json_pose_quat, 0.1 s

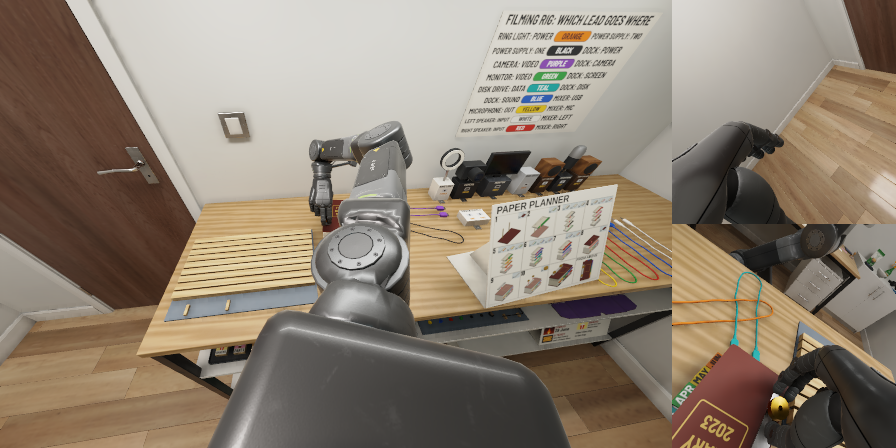R 170 -648 87, 0 1 -100, -21 98 1, 29, tips 15 25 125, 24 69 126, 6 69 126, -10 41 62, -21 39 57. L 271 340 515, 0 0 -100, -100 0 0, 96, tips 15 12 123, 21 -106 124, 4 -106 125, -13 -107 122, -28 -104 102. Base. Head -77 44. Camera 12 -82 620, 15 -70 -69, -97 -22 1
{"right": {"position": [0.170, -0.648, 0.087], "rotation": [0.002, 0.104, -0.995, -0.003], "gripper": 0.029, "thumb": [0.015, 0.025, 0.125], "index": [0.024, 0.069, 0.126], "middle": [0.006, 0.069, 0.126], "ring": [-0.010, 0.041, 0.062], "little": [-0.021, 0.039, 0.057]}, "left": {"position": [0.271, 0.340, 0.515], "rotation": [0.001, -0.707, 0.707, 0.001], "gripper": 0.096, "thumb": [0.015, 0.012, 0.123], "index": [0.021, -0.106, 0.124], "middle": [0.004, -0.106, 0.125], "ring": [-0.013, -0.107, 0.122], "little": [-0.028, -0.104, 0.102]}, "base": [0.000, 0.000, 0.000], "head": [-1.346, 0.763]}

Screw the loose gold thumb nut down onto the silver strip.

{"right": {"position": [0.169, -0.648, 0.089], "rotation": [0.001, 0.130, -0.991, 0.001], "ring": [-0.010, 0.041, 0.064], "little": [-0.021, 0.039, 0.059]}}
